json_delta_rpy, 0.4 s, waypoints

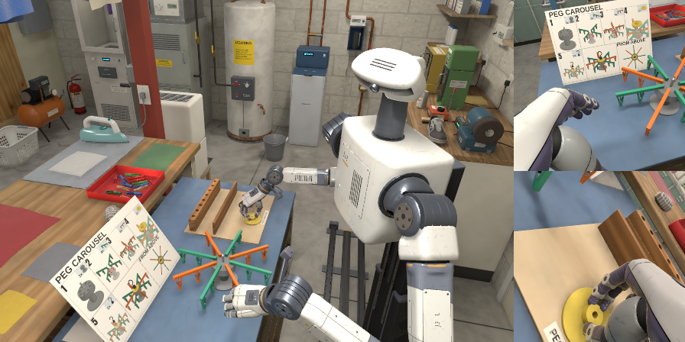R 310 -488 30, 0 -10 -99, 100 8 0, 19, tips 15 24 125, 24 58 125, 6 59 126, -10 40 62, -21 40 56. L 428 123 228, -18 -47 -87, -93 36 1, 96, tips 15 12 123, 21 -106 124, 4 -106 125, -13 -107 122, -28 -104 102. Base. Camera 559 777 1016, -18 -84 -51, -98 21 1

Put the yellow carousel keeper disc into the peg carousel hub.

{"right": {"position": {"x": 6.4, "y": 10.8, "z": 59.9}, "rotation": {"roll": 0.0, "pitch": 0.0, "yaw": 1.7}, "grip": 0.05, "thumb": {"thumb_x": 1.0, "thumb_y": 14.9, "thumb_z": -3.9}, "index": {"index_x": -1.2, "index_y": -6.7, "index_z": -2.2}, "middle": {"middle_x": 0.0, "middle_y": -7.3, "middle_z": -2.9}, "ring": {"ring_x": 0.1, "ring_y": -0.1, "ring_z": -4.3}, "little": {"little_x": -0.2, "little_y": 0.2, "little_z": -2.4}}, "left": {"position": {"x": 0.2, "y": -0.2, "z": 0.0}}}
